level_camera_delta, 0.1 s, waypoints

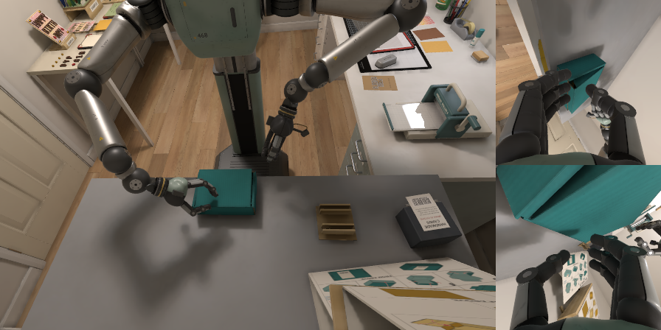R -209 737 374, 80 61 -2, 35 -43 83, 29, tips 0 -22 142, 23 27 145, 0 24 145, -23 24 145. L 1 715 523, -41 73 -55, -1 -60 -80, 23, tips 0 21 145, 23 -20 147, 0 -20 146, -23 -20 146. Base. Camera 1666, -9 82 56, 99 11 0

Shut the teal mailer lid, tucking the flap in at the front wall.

R500496501498498505521t500487503i500506501m500509501r500509501 L512497496499499499499t500500500i500500499m500500501r500499500 B500500500
